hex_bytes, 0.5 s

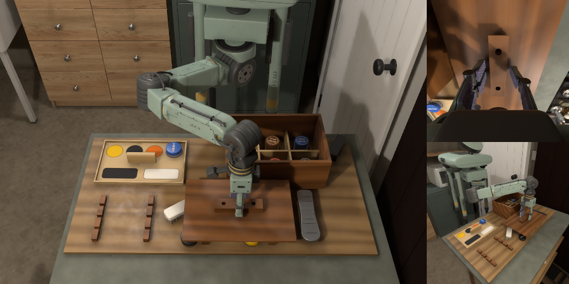R 61 999 731, 0 100 0, -1 0 -100, 50. Base. Camera 1097, -1 72 69, 100 1 0

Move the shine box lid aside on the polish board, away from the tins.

7FB80084B800800800FFF800800800
